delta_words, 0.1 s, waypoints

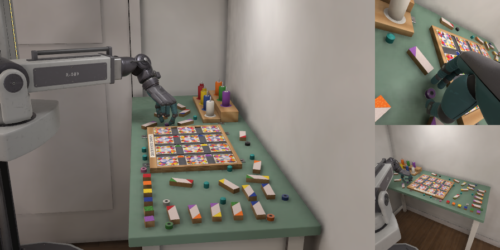R -77 534 1549, 0 100 -1, 83 0 -56, 28, tips 14 26 122, 24 69 123, 6 70 123, -8 31 78, -18 33 70. Base. Camera 557, 0 34 94, 100 0 0

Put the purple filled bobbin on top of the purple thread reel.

R down 8 tipaway 0 close 1t500500500i500499500m500498500r500500499l500500500 B500501500
